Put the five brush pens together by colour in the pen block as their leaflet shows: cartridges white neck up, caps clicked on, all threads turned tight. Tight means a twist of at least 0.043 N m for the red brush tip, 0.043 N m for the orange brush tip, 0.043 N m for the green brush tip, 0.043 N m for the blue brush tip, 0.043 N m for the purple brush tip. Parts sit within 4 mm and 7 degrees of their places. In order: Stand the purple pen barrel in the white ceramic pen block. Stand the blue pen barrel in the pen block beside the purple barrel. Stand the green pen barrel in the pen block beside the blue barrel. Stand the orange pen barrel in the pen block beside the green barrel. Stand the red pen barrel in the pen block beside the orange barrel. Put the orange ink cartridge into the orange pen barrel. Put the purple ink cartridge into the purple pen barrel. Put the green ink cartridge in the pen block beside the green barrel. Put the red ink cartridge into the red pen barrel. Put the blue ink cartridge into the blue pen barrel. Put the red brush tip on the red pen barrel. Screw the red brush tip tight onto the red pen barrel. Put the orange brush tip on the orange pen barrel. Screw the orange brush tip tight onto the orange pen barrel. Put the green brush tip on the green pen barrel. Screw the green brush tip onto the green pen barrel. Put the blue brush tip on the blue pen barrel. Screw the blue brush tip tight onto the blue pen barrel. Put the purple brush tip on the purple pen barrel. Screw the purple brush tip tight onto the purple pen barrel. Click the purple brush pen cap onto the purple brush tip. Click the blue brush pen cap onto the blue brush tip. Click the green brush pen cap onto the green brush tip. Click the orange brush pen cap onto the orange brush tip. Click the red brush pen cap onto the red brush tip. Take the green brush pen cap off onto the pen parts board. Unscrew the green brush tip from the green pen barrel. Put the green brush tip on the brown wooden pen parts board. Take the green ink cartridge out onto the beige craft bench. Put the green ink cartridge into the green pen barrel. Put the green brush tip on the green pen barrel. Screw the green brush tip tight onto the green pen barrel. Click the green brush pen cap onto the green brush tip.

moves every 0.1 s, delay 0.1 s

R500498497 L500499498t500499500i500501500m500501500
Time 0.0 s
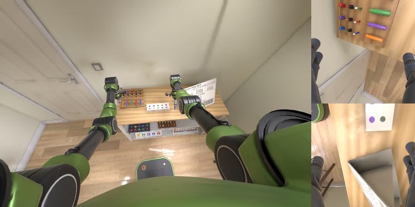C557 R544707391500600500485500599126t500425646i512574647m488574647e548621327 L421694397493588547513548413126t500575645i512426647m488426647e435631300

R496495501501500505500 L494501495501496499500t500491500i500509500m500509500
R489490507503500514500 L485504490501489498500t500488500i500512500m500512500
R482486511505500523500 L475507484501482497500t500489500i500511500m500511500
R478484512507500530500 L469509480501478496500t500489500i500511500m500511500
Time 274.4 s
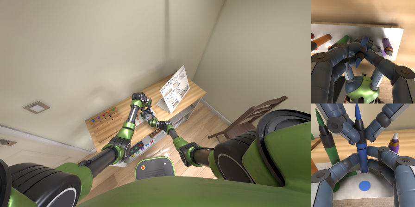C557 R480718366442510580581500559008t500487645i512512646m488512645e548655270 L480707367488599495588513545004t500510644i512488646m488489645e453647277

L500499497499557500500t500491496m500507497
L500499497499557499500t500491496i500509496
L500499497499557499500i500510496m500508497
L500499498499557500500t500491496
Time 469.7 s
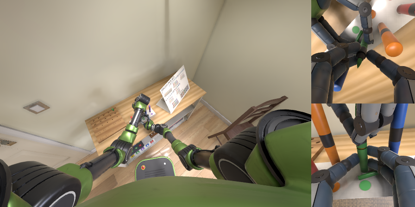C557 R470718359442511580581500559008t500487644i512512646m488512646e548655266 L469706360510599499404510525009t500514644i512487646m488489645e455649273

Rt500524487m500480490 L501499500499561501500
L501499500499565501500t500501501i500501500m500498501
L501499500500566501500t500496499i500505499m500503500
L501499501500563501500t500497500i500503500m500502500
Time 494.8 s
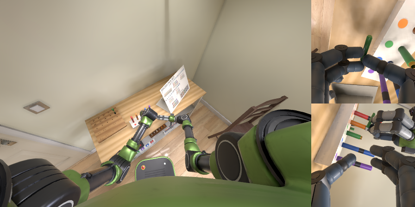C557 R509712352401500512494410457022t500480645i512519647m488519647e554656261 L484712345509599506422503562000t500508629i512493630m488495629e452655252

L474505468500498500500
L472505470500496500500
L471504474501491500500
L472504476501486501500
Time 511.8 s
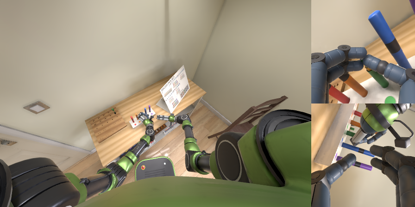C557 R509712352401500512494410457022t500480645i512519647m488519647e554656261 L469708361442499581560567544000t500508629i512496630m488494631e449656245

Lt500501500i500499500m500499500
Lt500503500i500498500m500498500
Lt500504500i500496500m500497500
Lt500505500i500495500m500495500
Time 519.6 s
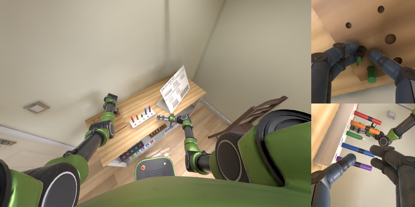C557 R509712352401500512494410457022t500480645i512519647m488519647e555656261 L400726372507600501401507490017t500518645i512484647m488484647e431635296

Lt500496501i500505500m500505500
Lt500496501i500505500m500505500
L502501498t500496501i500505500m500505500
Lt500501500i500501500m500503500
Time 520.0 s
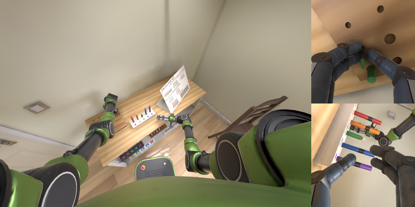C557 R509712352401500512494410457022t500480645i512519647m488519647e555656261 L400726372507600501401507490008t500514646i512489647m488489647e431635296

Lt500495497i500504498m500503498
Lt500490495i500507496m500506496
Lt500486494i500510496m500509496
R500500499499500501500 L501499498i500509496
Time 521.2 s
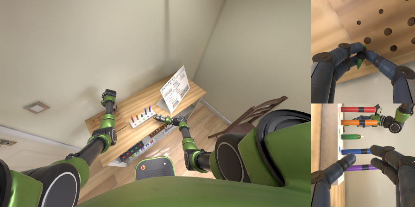C557 R500713352404487527511401491022t500480645i512519647m488519647e554656263 L404709371507600501401507493003t500511644i512491646m488491646e435641288

R485503499470510516500 L559469490499514498500
R485503498470510516500 L563475489499515498500
R485502498471510516500 L565479489499515498500
R484502498471510516500 L566483488499514498500
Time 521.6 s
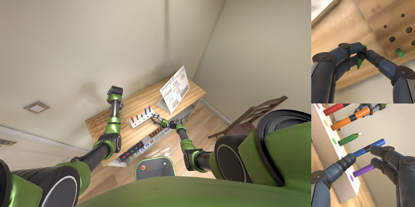C557 R494714353412482545532409526022t500480645i512519647m488519647e553656263 L423697368509600499401509509003t500511644i512491646m488491646e442646281

R484502498471510516500 L566488488499512498500
R484501498471510516500 L566494488499509498500
R484501498471509516500 L562502490
R484501499470509516500 L556509490
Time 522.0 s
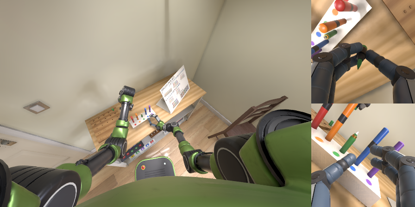C557 R489715353423485562553432550022t500480645i512519647m488519647e553656262 L447692364510599496404511524003t500511644i512491646m488491646e449648277

R483502499470510516500 L546516492
R482502499471510516500 L536519493
R481501498473509515500 L522519496
R481501499475508514500 L511517497
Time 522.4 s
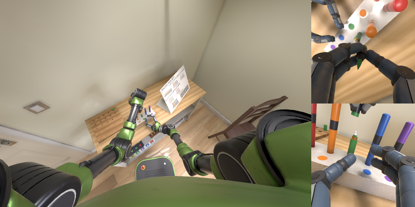C557 R483716353432495573569462561022t500480645i512519647m488519647e552656260 L464696362511599496404511525003t500511644i512491646m488491646e454648276

R481501499479507512500 L503511498
R483502499483506509500
R488501499490503505500
hold
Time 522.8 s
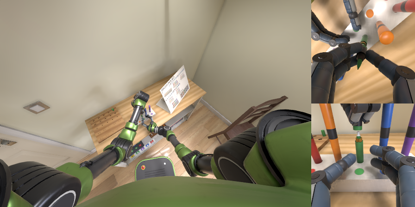C557 R477717353440507580580494560022t500480645i512519647m488519647e552656259 L468702361511599496404512525003t500511644i512491646m488491646e455648275

R499499499499500501500
hold
hold
R496500504
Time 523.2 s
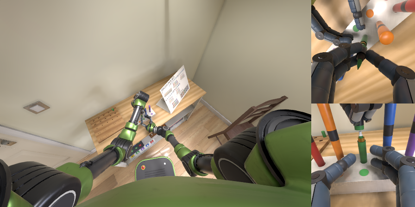C557 R475717353441511580581500559022t500480645i512519647m488519647e551656259 L468702361511599496404512525003t500511644i512491646m488491646e455648275

R492500508
R490500511
R491500511
R493500509
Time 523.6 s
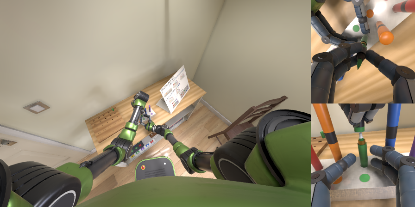C557 R472718356441511580581500559022t500480645i512519647m488519647e550656263 L468702361511599496404512525003t500511644i512491646m488491646e455648275

R495500507
R497500503 L500499499
Lt500491497i500510496m500509496
hold
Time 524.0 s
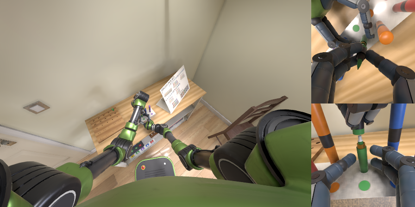C557 R471718359441511580581500559022t500480645i512519647m488519647e548655266 L468702361511599496404512525003t500511644i512491646m488491646e455648275

Rt500504500i500495500m500495500
Rt500505500i500494500m500494500
Rt500505500m500494500
Rt500505500i500494500m500494500
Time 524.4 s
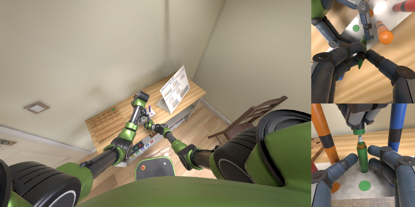C557 R470718359441511580581500559014t500484645i512515647m488515647e547655267 L468702361511599496404512525003t500512645i512491646m488491646e455648275

Rt500505500i500494500m500494500
Rt500501499i500498499m500498499
Rt500511495i500492496m500491496
Rt500520489i500485492m500484492
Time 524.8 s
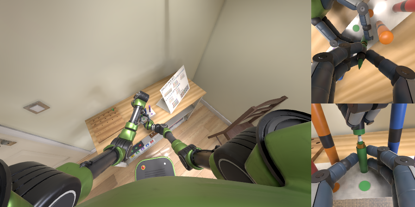C557 R470718359441511580581500559011t500485646i512512647m488513647e547655267 L468702361511599496404512525003t500512645i512491646m488491646e455648275

Rt500526486i500480490m500480490
hold
Rt500523488m500480490
hold
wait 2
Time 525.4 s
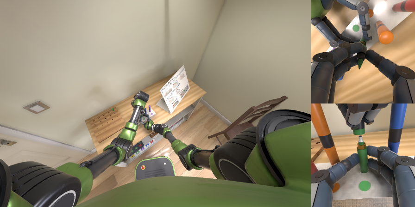C557 R470718359441511580581500559008t500487644i512512646m488512647e547655267 L468702361511599496404512525003t500512645i512491646m488491646e455648275

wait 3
R500499498 L502500497504501502500
L504502496507501504500
L504505496507501503500
L502506498504500502500
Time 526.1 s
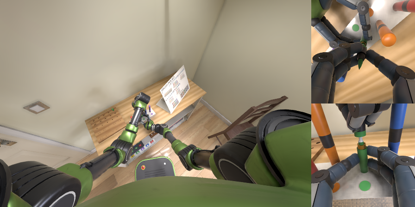C557 R470718359441511580581500559008t500487644i512512646m488512647e548655266 L469703360508600501404508527003t500512645i512491646m488491646e456649273

L500506498
L500506499500501500500
L500504499500507500500
L500502499500514500500
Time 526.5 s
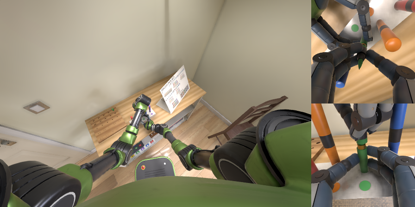C557 R470718359441511580581500559008t500487644i512512646m488512647e548655266 L469705360508600503404506528003t500512645i512491646m488491646e456649271

L500501499500525500500
L500501500500534500500
L500502500500540500500
L500502500500542500500
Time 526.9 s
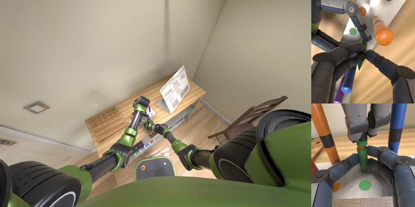C557 R470718359441511580581500559008t500487644i512512646m488512647e548655266 L469706360508600499418507557003t500512645i512491646m488491646e454651268

L500502500500542500500
L500502500500542499500
L501501500501542499500
L500501499501541499500
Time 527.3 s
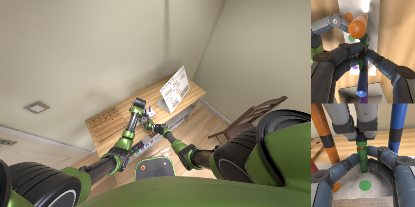C557 R470718359441511580581500559008t500487644i512512646m488512647e547655267 L470706361507600495459507591003t500512645i512491646m488491646e452652264

R500499499 L501501499501534500500
L500501499500525500500
L501500500500515500500
hold
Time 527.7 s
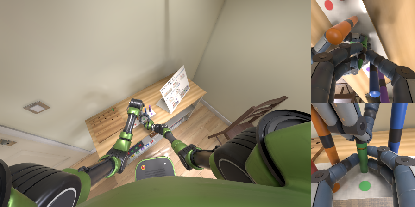C557 R470718359441511580581500559008t500487644i512512646m488512647e548655267 L470706361504600493497507600003t500512645i512491646m488491646e450653262

hold
L500499499
hold
Lt500493497i500507497m500506497
L500499499498498502500t500497499i500502499m500502499
L501499499495496504500t500501500i500499500m500499500
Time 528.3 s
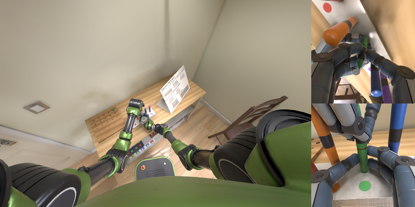C557 R470718359441511580581500559008t500487644i512512646m488512647e548655266 L470706361504600493501507600003t500512645i512491646m488491646e450653262

L501499499495495504500t500502500i500498500m500498500
Rt500522489m500479489 L501499499498491502500t500504500i500497500m500497500
L500499498499474501500t500504500i500496500m500497500
L499499498500454500500t500506500i500493500m500493500
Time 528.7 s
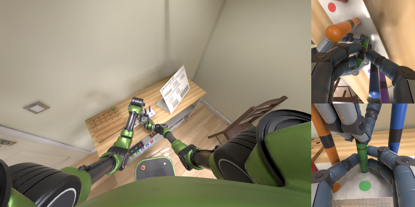C557 R470718359441511580581500559008t500487644i512512646m488512647e548655266 L470706361501599488496512599007t500513645i512489646m488489646e451652265

L498499499500441500500
L498499499501436501500t500497500i500504500m500504500
L499499499501435501500t500497501i500504501m500504501
L499499499501438501500t500496500i500505500
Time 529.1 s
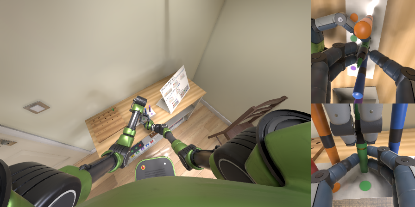C557 R470718359441511580581500559008t500487644i512512646m488512646e548655267 L469706360508599491435512575018t500518645i512483646m488484646e453651269

L499499499500455501500t500496500i500504500m500504500
L498499499500475501500t500499499i500502499m500502499
L499499499500492500500t500495498i500505498m500504498
L499500499500505500500t500494498i500506498m500505498
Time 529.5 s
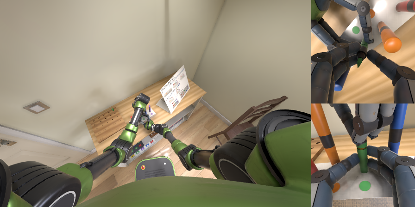C557 R470718359441511580581500559008t500487644i512512646m488512646e547655266 L469706360511599497404511525009t500514645i512488647m488489647e455648274

L500499500499527500500t500495498i500505498m500503498
L501499501499548500500t500495498i500506498m500504499
L502499501500561500500t500494497i500507497
L502499501500565500500m500505498
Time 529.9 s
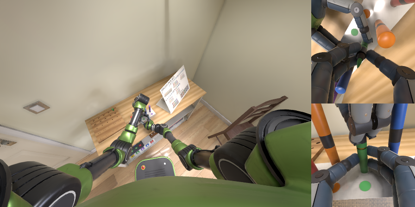C557 R470718359441511580581500559008t500487644i512512646m488512646e547655266 L469706360510599493414512550006t500512644i512489646m488491645e455649272

L502499501501566499500t500492497i500508497m500506498
L501499501501562499500t500494498i500506498m500504498
L501499501501545500500t500498499i500502499m500501499
L500499500501525500500t500501500i500499500m500499500
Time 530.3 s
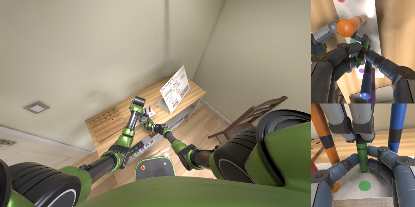C557 R470718359441511580581500559008t500487644i512512646m488512646e548655266 L470707361503599488469513594004t500512644i512489646m488491645e452651267

L500499499501508500500t500503500i500498500m500497500
L500498497501495500500t500504500i500497500m500496500
L499498497500473500500t500505500i500497499m500496500
L499499497500452500500t500502500m500497500
